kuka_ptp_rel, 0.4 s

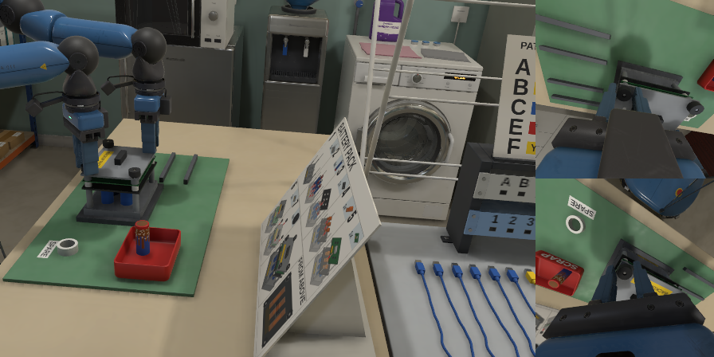R joints -21 10 88 0 -98 -20, 473 -64 931, 0 1 -100, -65 76 1, 31. L joints -16 26 65 0 -91 20, 571 74 930, 0 0 -100, 6 -100 0, 31. Torso joints 830. Base. Camera 863 -1061 1414, -2 90 -43, 100 5 7

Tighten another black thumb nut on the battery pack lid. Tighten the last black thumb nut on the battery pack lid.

R: PTP_REL {A1 -0.04, A2 -0.23, A3 0.22, A4 -0.22, A5 0.19, A6 -47.26}
L: PTP_REL {A1 0.02, A2 -0.15, A3 0.30, A4 0.04, A5 -0.17, A6 47.25}
